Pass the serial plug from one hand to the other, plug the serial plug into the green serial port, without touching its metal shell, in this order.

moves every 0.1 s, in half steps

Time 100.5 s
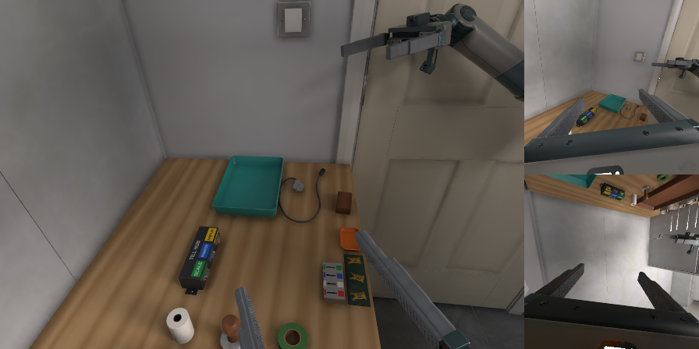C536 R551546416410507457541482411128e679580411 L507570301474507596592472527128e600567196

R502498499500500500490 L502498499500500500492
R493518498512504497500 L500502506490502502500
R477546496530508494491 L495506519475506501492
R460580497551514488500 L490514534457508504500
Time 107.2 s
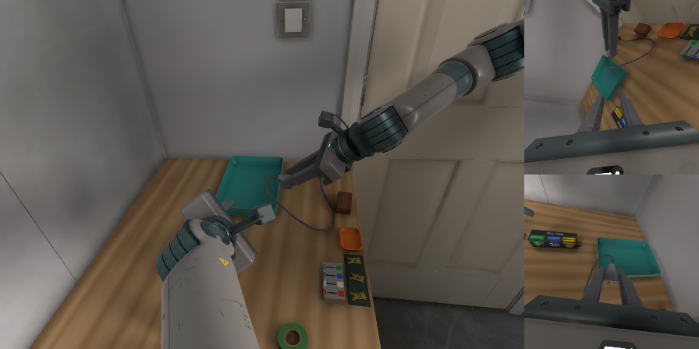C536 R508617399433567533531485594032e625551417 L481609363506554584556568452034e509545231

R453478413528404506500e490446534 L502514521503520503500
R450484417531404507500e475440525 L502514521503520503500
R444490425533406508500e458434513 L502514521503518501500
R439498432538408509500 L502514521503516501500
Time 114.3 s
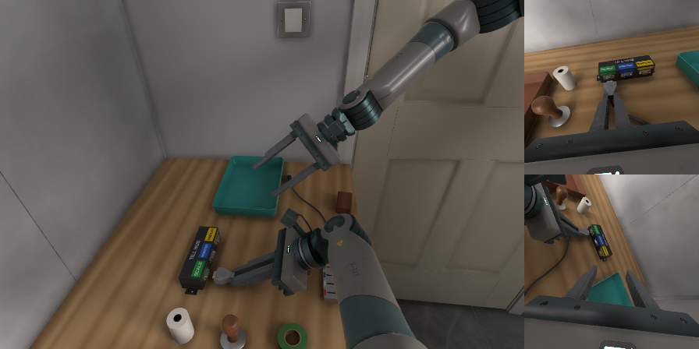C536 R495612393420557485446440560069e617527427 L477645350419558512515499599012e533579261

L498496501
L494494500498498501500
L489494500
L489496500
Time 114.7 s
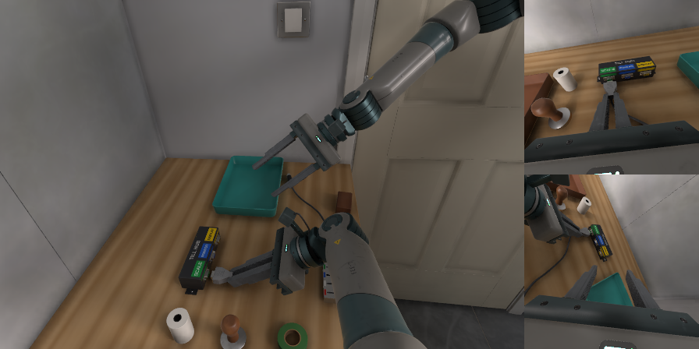C536 R495612393420558485446440560069e617527427 L476645350419558512514500599012e532579261

L490496502
L490496502
L488496503
L487498501
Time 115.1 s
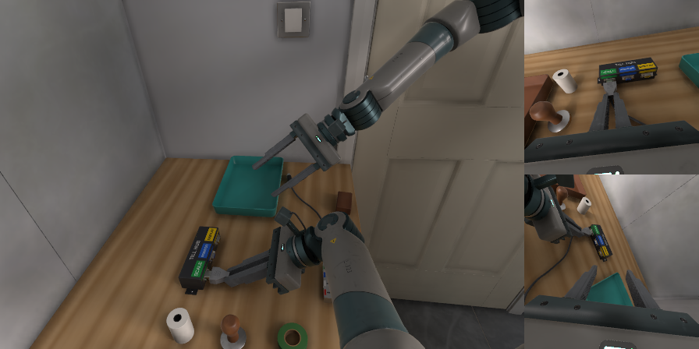C536 R495612393420557485446440560069e617527427 L474645350419558511514500599012e532579262

L486498503
L482498503
L478498504
L475498503
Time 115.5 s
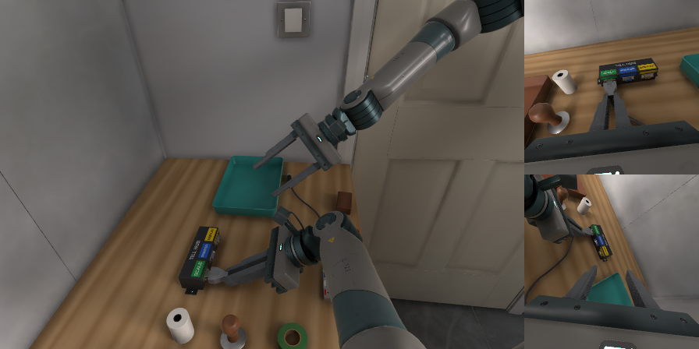C536 R495611393419557485447440560069e617527427 L473645350419558511514500599012e531579262

hold
hold
L490498502
L496498501
L502498499
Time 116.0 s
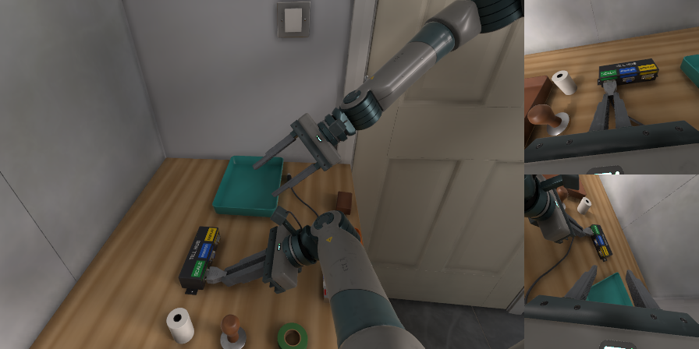C536 R495612393420557485446440560069e617527427 L473645350419558511514500599012e531578263

L506498500
hold
hold
hold
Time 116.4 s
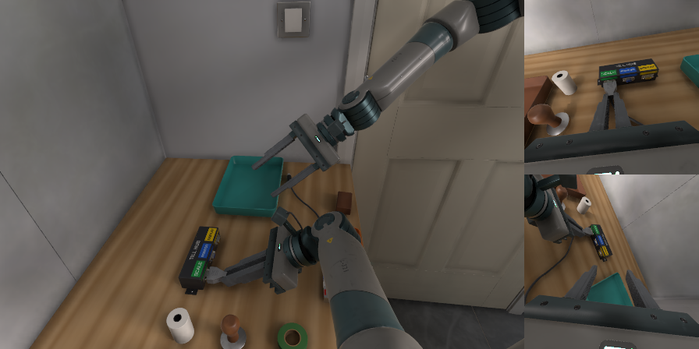C536 R495612393420558485446441560069e617527427 L473645350419558511514500599012e531579262

hold
hold
L504496500500500500524
L506492500500500500530
L516472498
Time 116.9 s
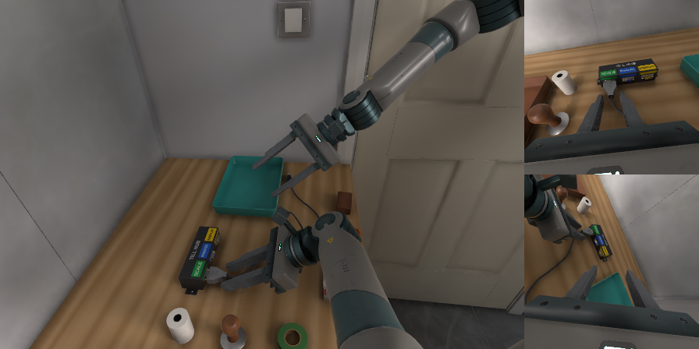C536 R495612393420558485446440560069e617527427 L473645350419558511514500599042e531579262

L530446494500500500518
R502498499 L543418494
L548398492500500500510
L546400492
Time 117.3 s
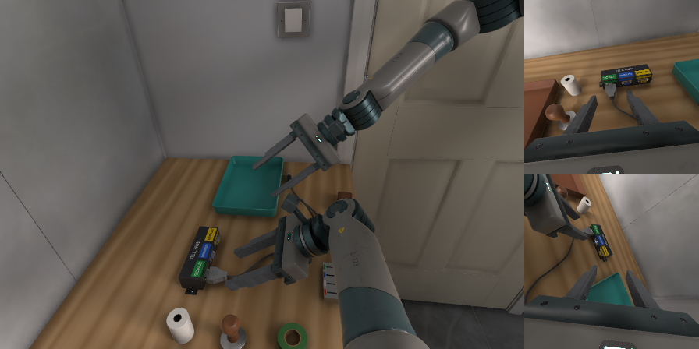C536 R495612393420557485446440560069e617527427 L478635350419558511514500599070e530577259

L538414493
L526444494
L514468497
hold
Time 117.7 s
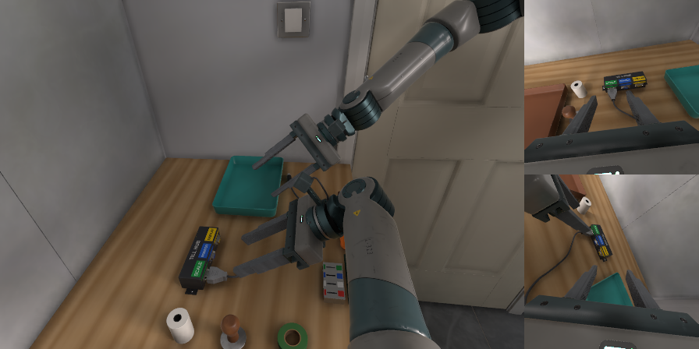C536 R495612393420557485446440560069e617527427 L483624349419558511514500599070e529576257

hold
hold
hold
hold
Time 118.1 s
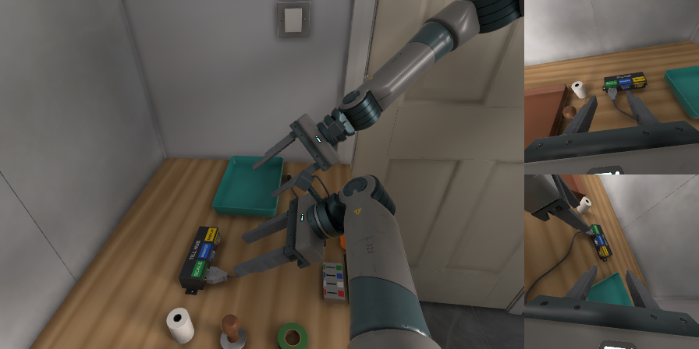C536 R495612393420558485446441560069e617527427 L483624349419558511514500599070e529576257

hold
hold
hold
hold
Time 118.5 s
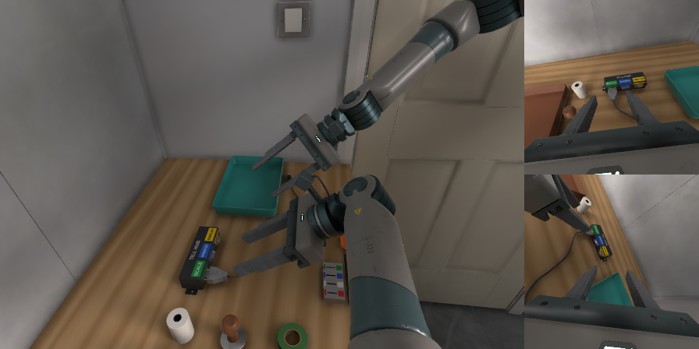C536 R495612393420558485446440560069e617527427 L483624349419558511514500599070e529576257

done
